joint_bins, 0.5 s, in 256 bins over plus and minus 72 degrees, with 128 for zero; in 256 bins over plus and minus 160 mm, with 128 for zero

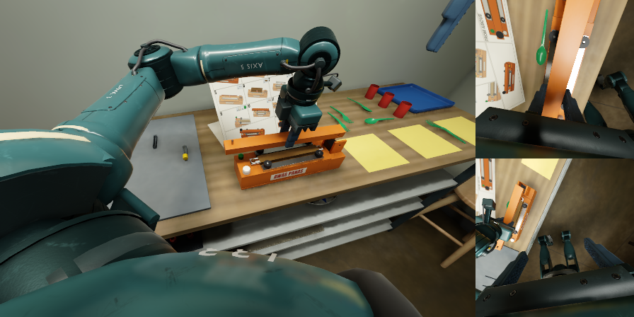R joints 149 14 -118 76 -34 98 -129, 412 -66 384, 0 0 -100, 0 -100 0, 110. L joints 92 35 -82 101 -94 102 22, 474 148 133, 9 10 -99, -68 -72 -14, 31. Torso joints 324. Base. Head 34 46. Camera 96 45 433, 57 39 -72, 57 -82 0

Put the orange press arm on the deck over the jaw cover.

128 128 128 126 128 129 127 255 130 124 126 123 130 128 131 1 124 128 128 128 128 128
